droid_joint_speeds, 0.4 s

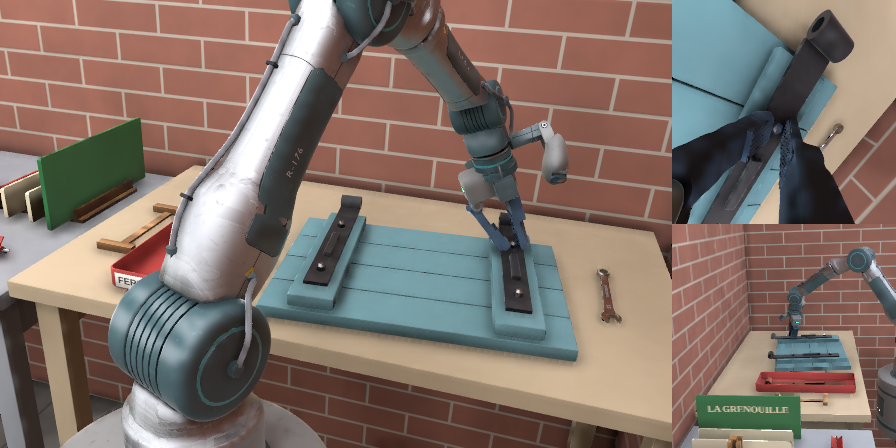R joints 24 30 95 -26 42 155, 582 -325 59, 13 -38 -92, 30 -87 40, 14. Torso joints 29. Base. Camera -460 -280 518, 88 23 -41, 27 -96 4

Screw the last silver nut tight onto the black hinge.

[0.01, -0.03, -0.02, 0.03, 0.04, -0.02, 0.82, 0.000, 0.000, 0.000, 0.000]
